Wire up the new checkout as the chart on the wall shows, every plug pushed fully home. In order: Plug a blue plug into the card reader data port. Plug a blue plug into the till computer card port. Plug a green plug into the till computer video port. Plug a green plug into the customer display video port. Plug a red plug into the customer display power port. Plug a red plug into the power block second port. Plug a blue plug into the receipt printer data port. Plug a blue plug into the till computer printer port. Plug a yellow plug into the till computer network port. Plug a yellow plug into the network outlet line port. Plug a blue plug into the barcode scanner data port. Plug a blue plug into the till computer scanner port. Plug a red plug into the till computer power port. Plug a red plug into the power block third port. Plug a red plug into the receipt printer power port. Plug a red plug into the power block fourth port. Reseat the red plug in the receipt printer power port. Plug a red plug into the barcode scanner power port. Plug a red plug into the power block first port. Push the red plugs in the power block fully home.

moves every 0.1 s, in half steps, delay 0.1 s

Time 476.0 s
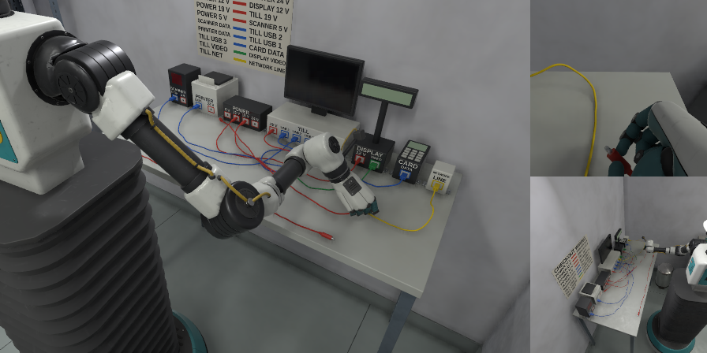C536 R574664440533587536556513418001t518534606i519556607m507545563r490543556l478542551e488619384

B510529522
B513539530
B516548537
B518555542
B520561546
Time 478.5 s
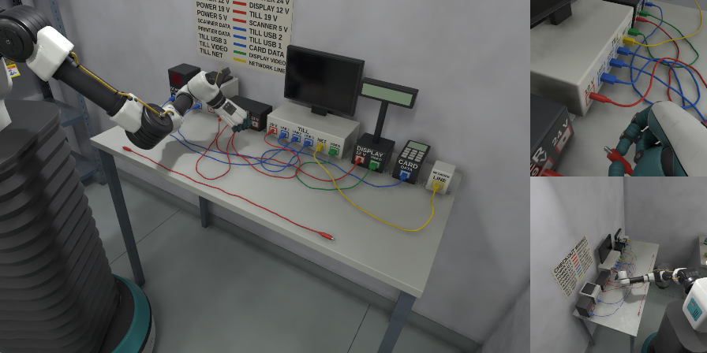C536 R486664550516587546583513446001t518534606i519556607m507545563r490543556l478542551e428619466

R496496497 B500499501
R495496495 B500497502
R494496491500502500500 B499495504
R494498489500504500500 B498493506
R493498484500504500500 B498491508
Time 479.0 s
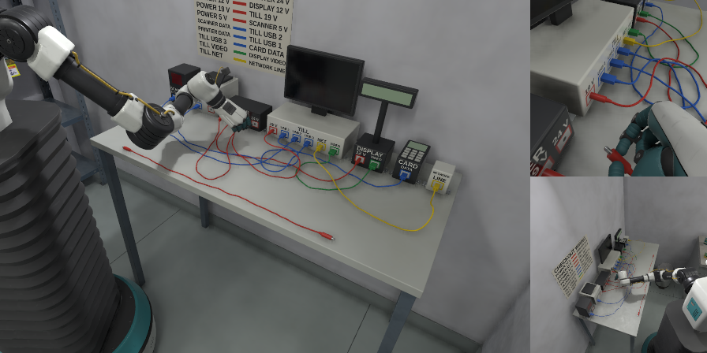C536 R485664550516587546583513446001t518534606i519556607m507545563r490543556l478542551e430619465

R489496482500504500500 B498490509
R487496479500504500500 B498488510
R485496479500504500500 B498486511
R486498475500506500500 B498485512
R484498475500506500500 B497485513
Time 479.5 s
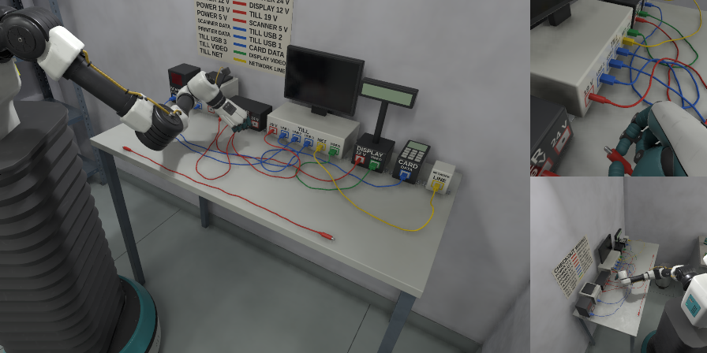C536 R486664550516587546583513446001t518534606i519556607m507545563r490543556l478542551e438618463

R484496475500506500500t501505497i501496498 B497485513
R482494475500506500500 B497484514
R484496475500506500500 B497484513
R484498475 B497484513
R486498477498504500500 B498485512
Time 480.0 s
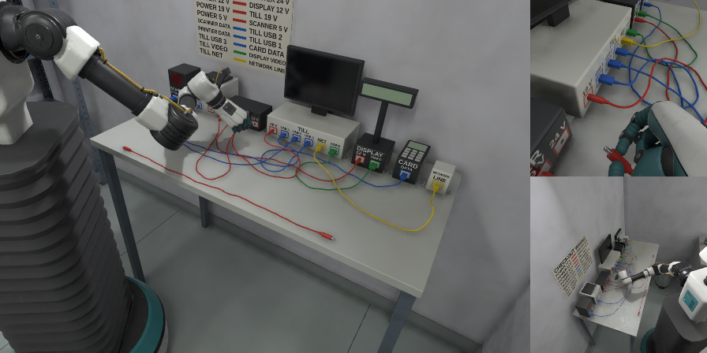C536 R486664549517587546583513445001t518534606i519556607m507545563r490543556l478542551e446616461

R487496479500506500500 B498487512
R487498481 B498488511
R487496483500504500500 B498489509
R488496486 B498491507
R492498488498504500500 B499493506
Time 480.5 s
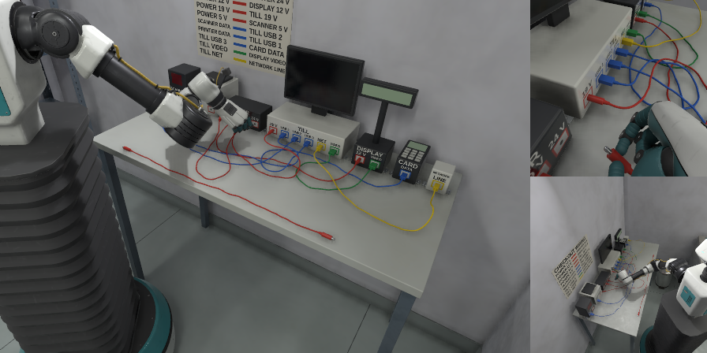C536 R486664549517587546583513445001t518534606i519556607m507545563r490543556l478542551e456614460

R493498493 B499495505
R494496497 B499496503
R496496499
hold
hold
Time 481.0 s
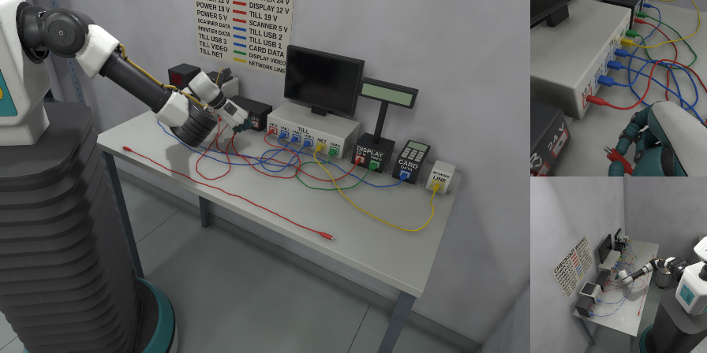C536 R487664549517587545583512445001t518534606i519556607m507545563r490543556l478542551e458614461

R513516521500492502500
R528536539497484506500
R532544548497480508500t501505497
R529536544499482506500t501507496i500494497
R520524534t501508495i501493496
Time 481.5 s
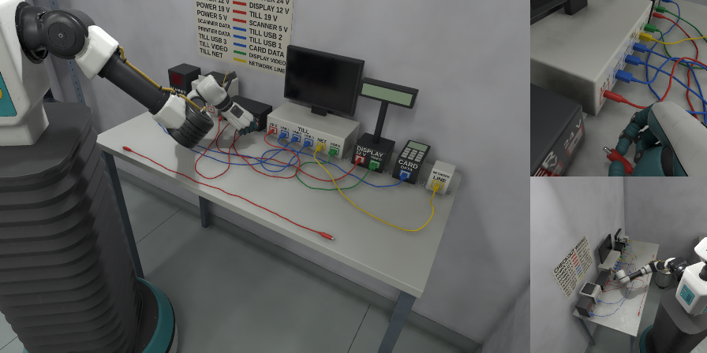C536 R491670555510589545587515452001t518534606i519556607m507545563r490543556l478542551e454617465

R514510525500496500500t501509494i501492495
R506502513t501511494i502491495
Rt501506496i501494497
Rt501504498i501496499
Ri500496498
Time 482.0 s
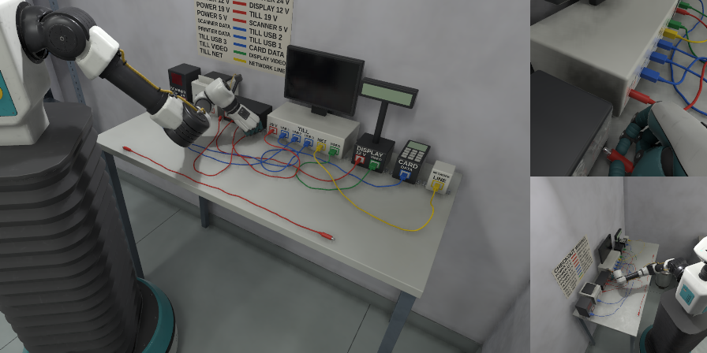C536 R494674561506589545589516457001t518535605i519556607m507545563r490543556l478542551e451620471

hold
Rt500506497i501494497
hold
hold
R498496498
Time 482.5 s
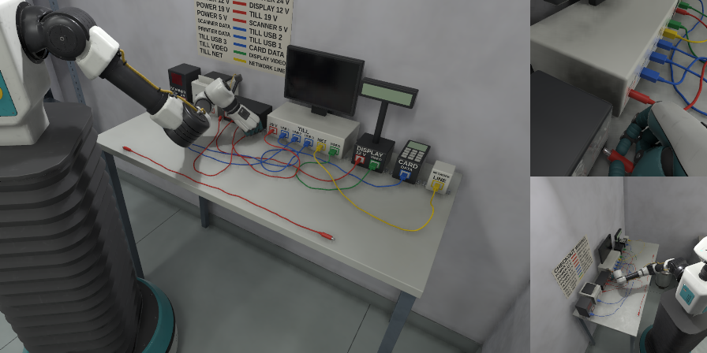C536 R494674560507589545589516457001t518535606i519556608m507545563r490543556l478542551e451620470

hold
hold
hold
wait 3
R498492502500502500500
R500488502500504502500
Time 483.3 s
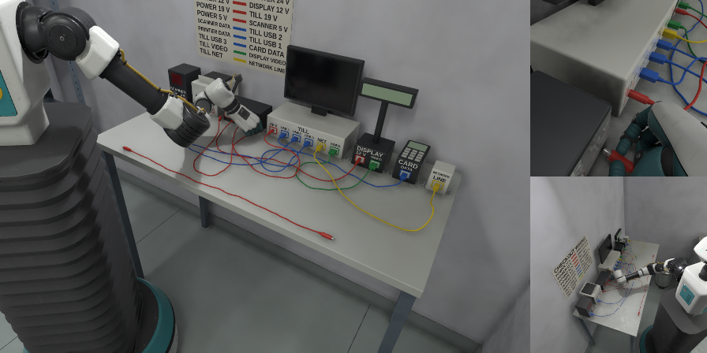C536 R495674560507589545589516456001t518535606i519556608m507545563r490543556l478542551e451619470

R500488502
hold
hold
hold
R498498500
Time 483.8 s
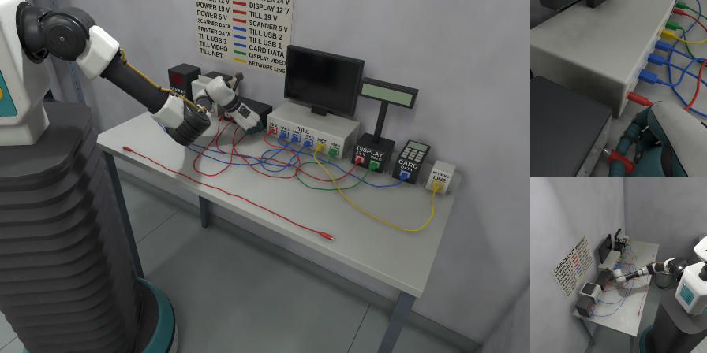C536 R495672561506589545588517455001t518535606i519556608m507545563r490543556l478542551e452619471

R500498500
R502498502
R501496504
R501496506
R501494506
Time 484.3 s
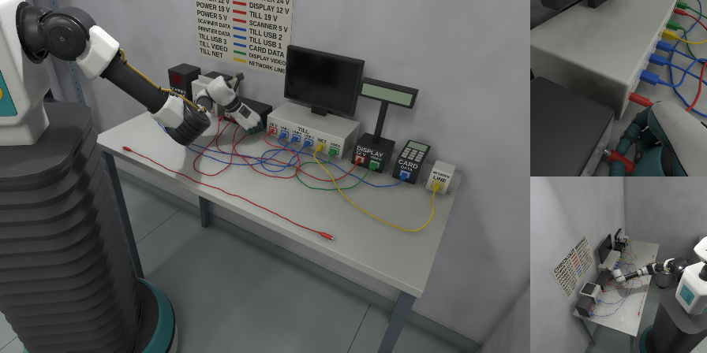C536 R495673561506589545588516455001t518535606i519556608m507545563r490543556l478542551e452619472

R501494504
Ri502492496
Rt502508497i502491496
Rt502509496i501490495
Rt502511495i501489493
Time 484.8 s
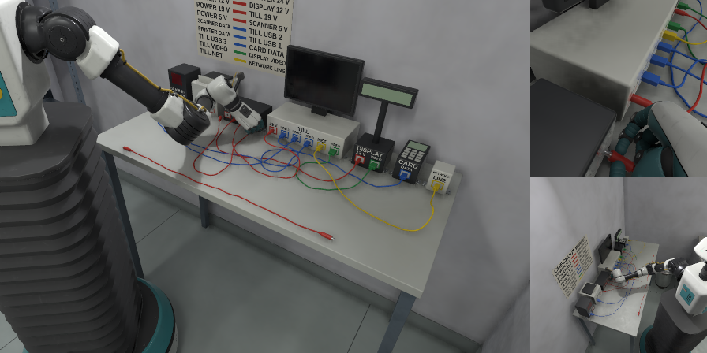C536 R496673562506589545588517455001t517535606i519556608m507545563r490543556l478542551e451619472

Rt503513494i503488493
R497492504500504500500t503514493i503487491
R497486504498514500500
R497486506498516500500
R497488506500510500500
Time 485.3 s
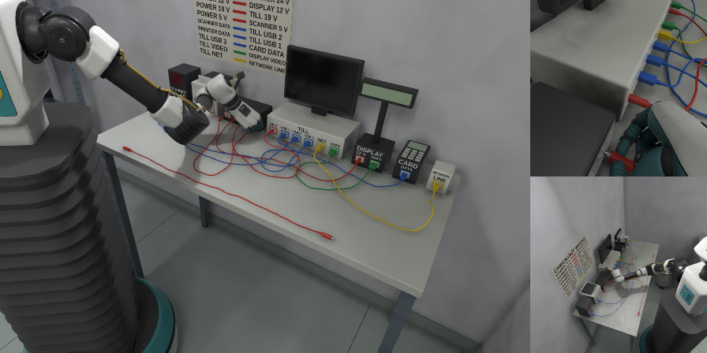C536 R496671562509589544584516449000t517535606i519556608m507545563r490543556l478542551e450620475

hold
hold
hold
hold
hold
R501490504500498500500
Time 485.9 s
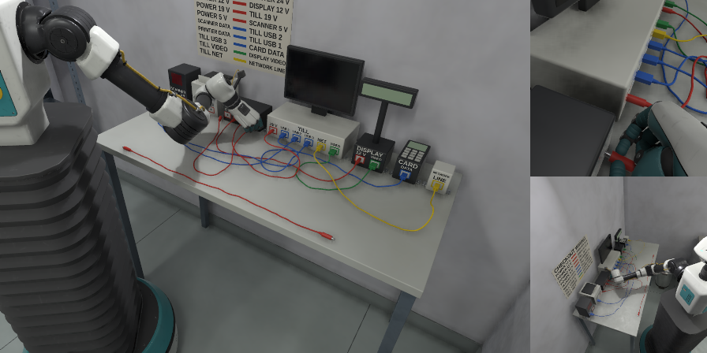C536 R495671562510589544584517448000t517536606i518556608m507545563r490543556l478542551e449620475

hold
hold
hold
R501492506500502498500t504515491i504484489
R501490508500504498500t504517490i504483488
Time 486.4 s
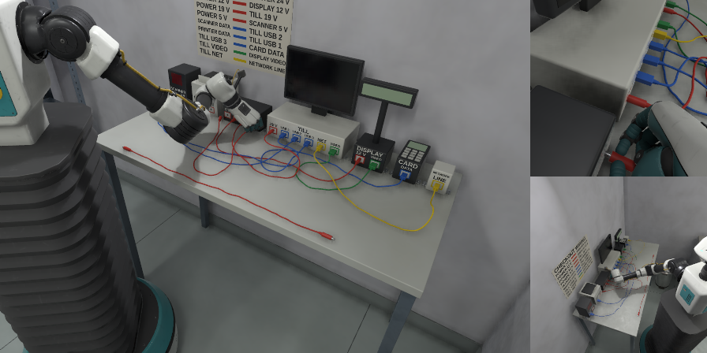C536 R496671562509590544584517448000t517536606i518556608m507545563r490543556l478542551e450620475

R502488511502506500500
R506486513502506500500
R506486513i504482487
R504488513
R504494511
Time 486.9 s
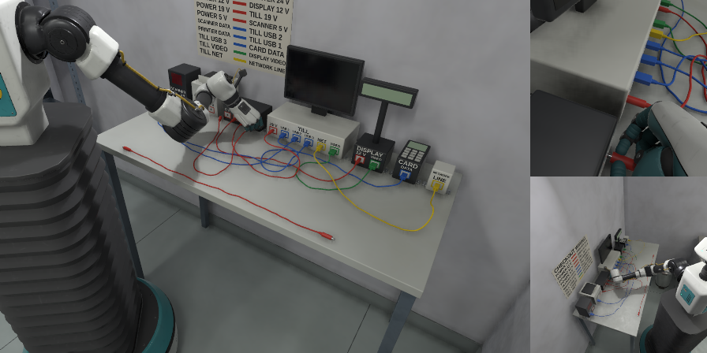C536 R496671563511590543581517445000t516536606i518556609m507545563r490543556l478542551e448620478

R504500513
hold
hold
R502492513
R504488513
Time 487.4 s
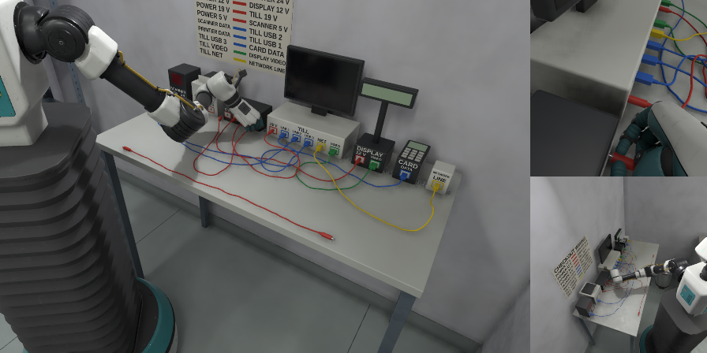C536 R496671563511589544582517445000t516536606i519556608m507545563r490543556l478542551e448621479

R504486513
hold
R502494513
R500500510
R500500510
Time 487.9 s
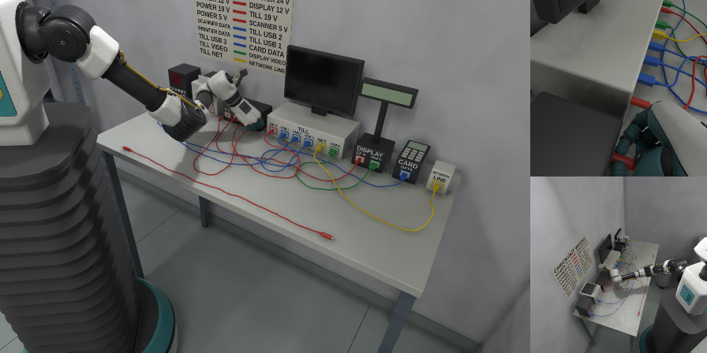C536 R497671564511589543582517445000t516536606i519556608m507545563r490543556l478542551e448620479

hold
R502494511
R502490511
R502492511
R502494511
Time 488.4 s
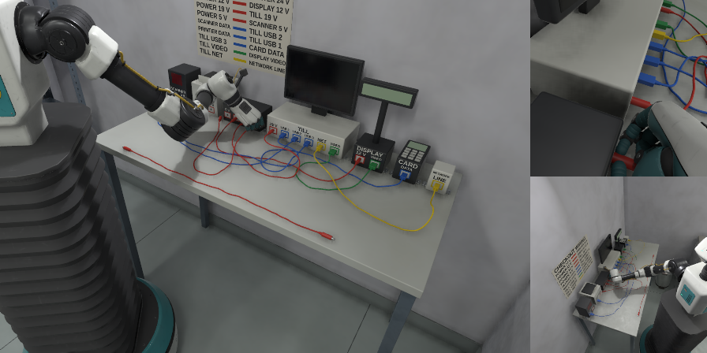C536 R497671564511590543582517445000t516536606i519556608m507545563r490543556l478542551e448621480

Rt506517491
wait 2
R499494506t503509496i502490494
R498496500t499500500i500499500
R496496499t500498500i500502500
R496496499t500496500i500504500
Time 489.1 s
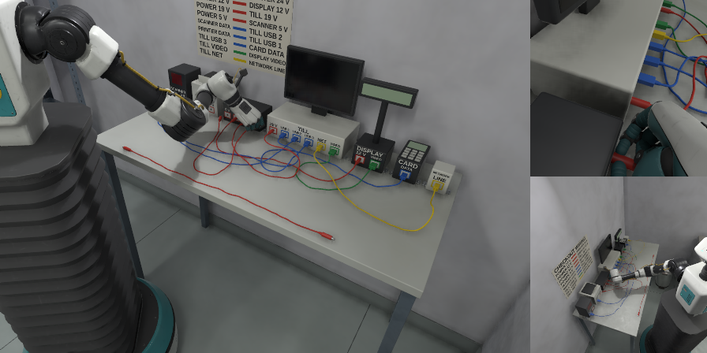C536 R497670564511589544582517445001t516535606i518557609m507545563r490543556l478542551e448620478

R493498495500500498500t501494502i499507499m500499503r500499502l500499501
R488498488501500496500t501496500i499506499m500499506r500497503l501498505
R487498483501498496500t501500500i499503500r500498506l500499503
R487498483501498496500m500500506r500499504l501498503
R489500482501500496500t501501500i500499500m500499505l501498503
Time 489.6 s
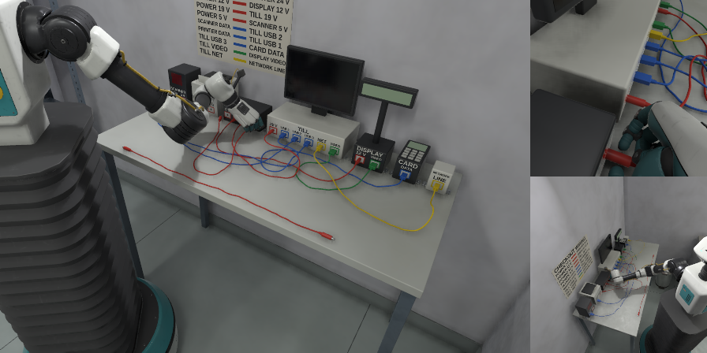C536 R495671562513589544582516445009t517530606i518564608m507544568r490540560l478540554e449621476

R489500484501500494500m500499505r500500502
R488498486m500500502r500500502
R488500486501498496500m500500501r500500502l500500502
R492498490r500500502
Rr500500502
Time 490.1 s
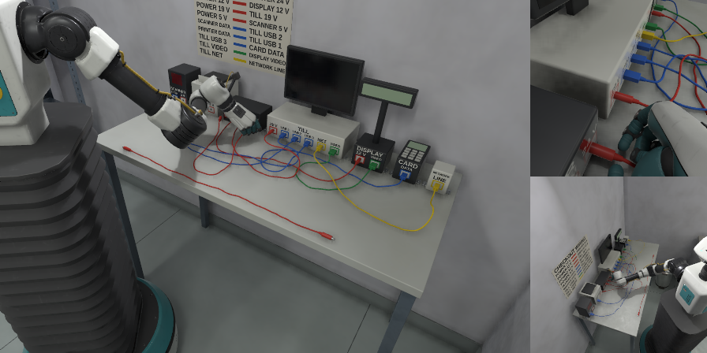C536 R493671558516588545583513446007t518531606i518563608m507543574r490540564l479538558e449621470

Rr500500502l500501501
Rt500505500i501495500
hold
Ri501495500
Ri500495500
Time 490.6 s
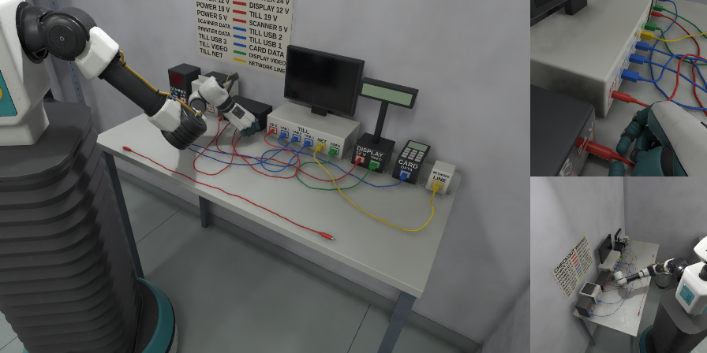C536 R493671558516588545583513446000t518535606i519558608m507543574r490540566l479539560e449621470

Rt500501500i500495500
Rt500501500i500495500
Rt500502500i500500499
Rt500499500i500499499
Rt500503498i501495497r500500499l500500499
Rt501506496i502491496m500500497r500500497l500500497
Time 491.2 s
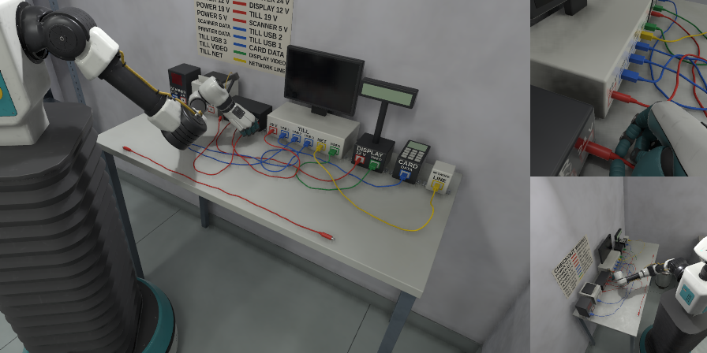C536 R493671557516588545583513446000t517537607i519555608m507543574r490540566l479539560e449621470

Rt501509495i502490495l501500497
Rm500500497r500500497
Ri501491495m500500497r500500497l501501498
Rm500500497r500500497l501501498
Rm500500497r500500497l500500498
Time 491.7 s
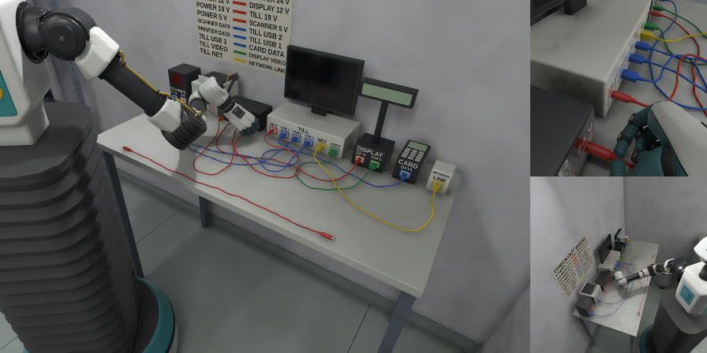C536 R493671557516588545583513446000t517537606i519552607m507543569r490540562l479540555e449621470

Rm500500497r500500497l500500498
R498494502
R499494506m500500497r500501498l500501498
R502496511
R504496513
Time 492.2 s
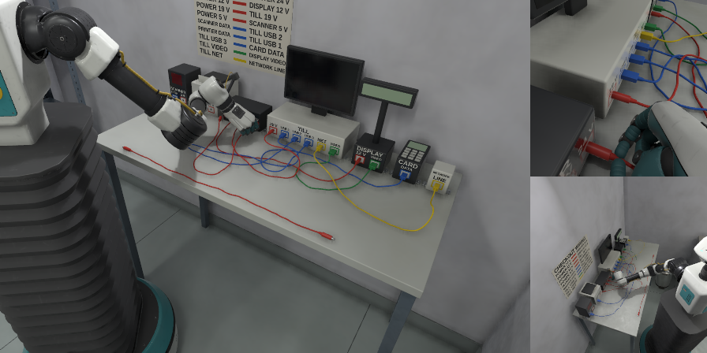C536 R493671558516588545583513446000t517537606i519553608m507544565r491540558l479540553e449621470

R506496513t502509496m500501499r499501499l500501499
R505498515
R507500517
R505498519m500501499r500501499
R507494519
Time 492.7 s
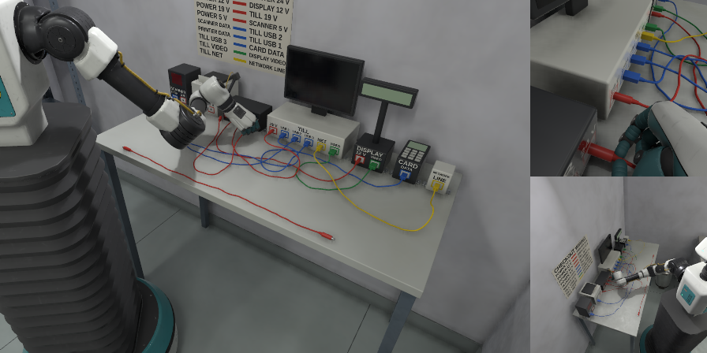C536 R493671558516588545583512446000t516537605i519553607m507544563r490541557l478542551e448622472

R507496519
R507498519
hold
R505496519
hold
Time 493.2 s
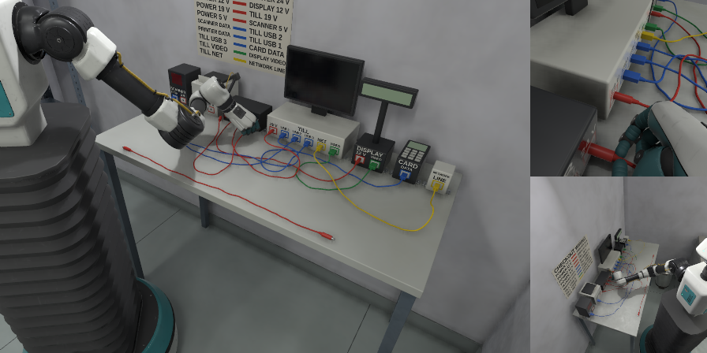C536 R493672558516588545583512446000t516538605i519553607m507545562r490542556l478542551e448622473

R505494517
hold
hold
R501496508
R496496499r500501500
R496496497t503505498i501495497m500500502r500500501l500499501
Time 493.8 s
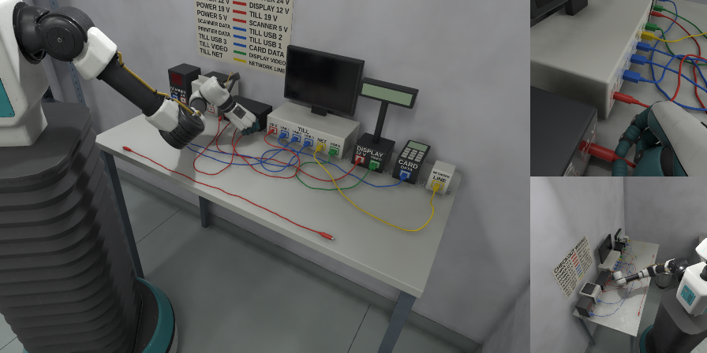C536 R493671558516588545583512446000t516538605i519553607m507545562r490542556l478542551e449622471

R496496497500500500500t502497500i500505499m500498507r500499503l501497503
Rt502492502i499511500m499499507r500498508l501498507
Rt501492501i499511501m499499508r500499505
Rt500494501i499507501m500500506l500500504
Rt499498500m500500502r500500502
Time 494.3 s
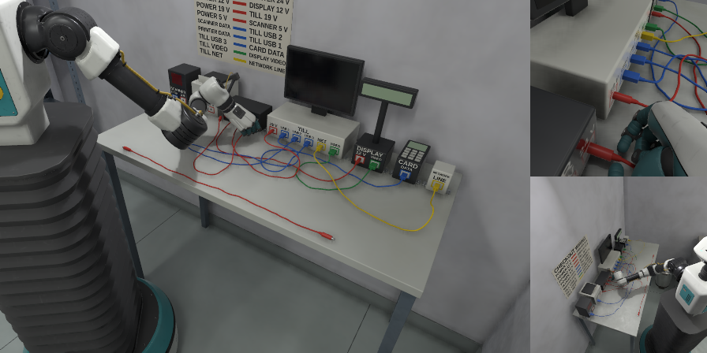C536 R493671558516588546583513446007t518531607i518563607m506544570r490541563l479539557e450621470

R498498500m500500502l500500502
Rm500500501r500500502l500500501
Rr500500502
R498494500t501500500i500499500
R494480497
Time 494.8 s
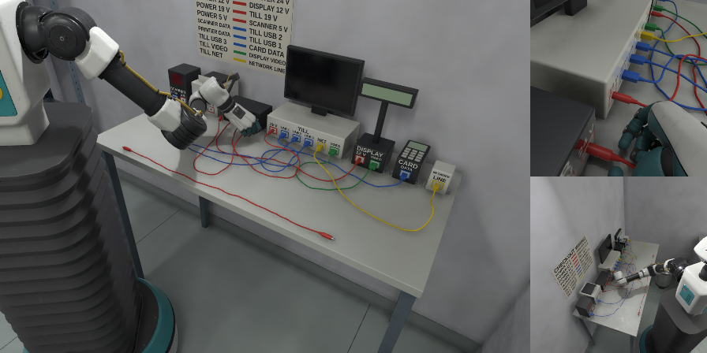C536 R493671558516588545583513446010t517529607i518565608m506543574r490541566l478539560e449621470

R491464492t500498500i499502500
R475452492500494498500
R458450495498488498500
R439454510497478495500
R428462528497470493500
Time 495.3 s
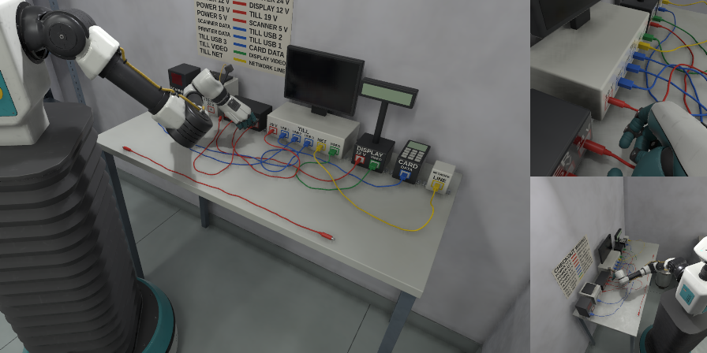C536 R487662557515588546586511451013t517527607i517567608m506543574r490541566l478539560e454618467

R422476537497466491500
R422486541497466491500
R424500537497466491500
R426512538499466494500
R427520536499468494500
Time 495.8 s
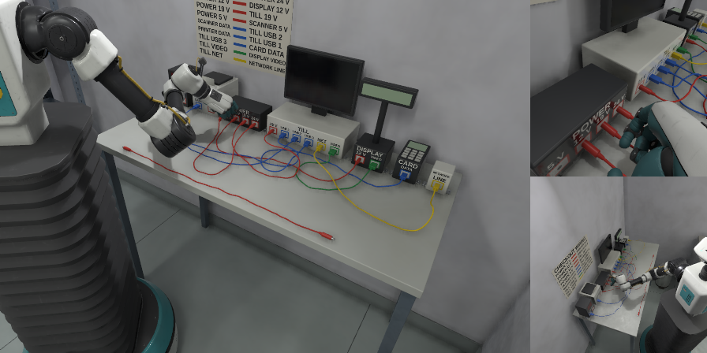C536 R466659567506588547598503481013t517527607i517567608m506543574r490541566l478539560e439630469

R431520533497470491500
R456512521499482494500
R483504507500492498500
hold
hold
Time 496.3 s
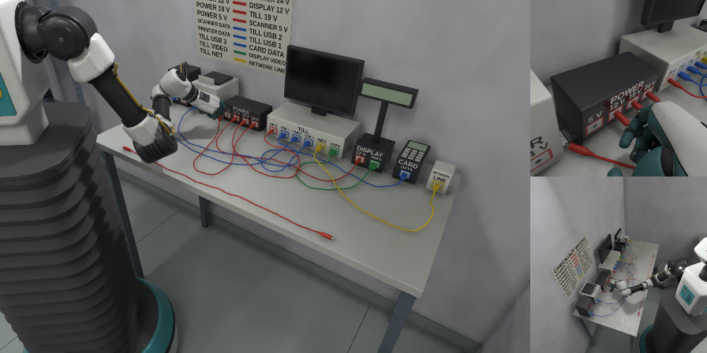C536 R457662571503589546600499495013t517527607i517567608m506543574r490541566l478539560e429635471

hold
R511516528t500502499i500498499
R525536555t501506498i501495498m500500498r500500498l500500499
R524542557t500502499i500498499m500500499r500500499l501500500
R516536537t501505498i501495498m500500498r500500498l501500498
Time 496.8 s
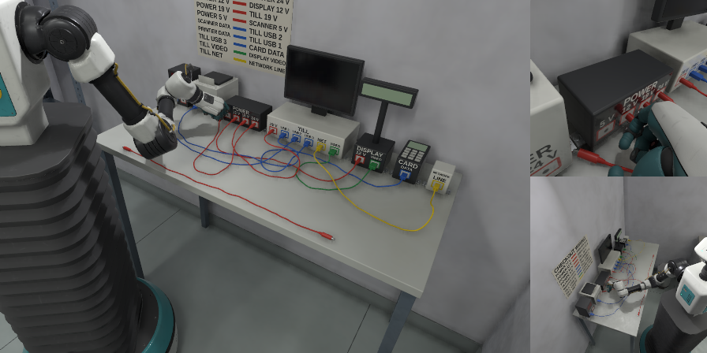C536 R461668579502588547600500495007t518531605i518564607m506543573r490541565l479539559e427634478

R507528517t500499501i500499501m500500501r500500501l500500501
R502524502t500503499i500496499m500500499r500500499l500500499
R498524498t500499501i500500501m500500502r500500501l500500501
R498524498500498500500t500498501i500502501r500500501
R498514500
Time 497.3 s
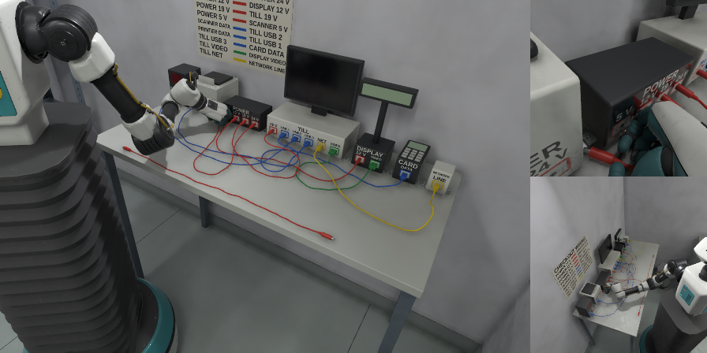C536 R462676582502588547600500495005t518532605i518561607m506543573r490540565l479539559e425634480

hold
hold
Rt500504500i500495500
hold
Ri500495500
Rt500502500i501495500
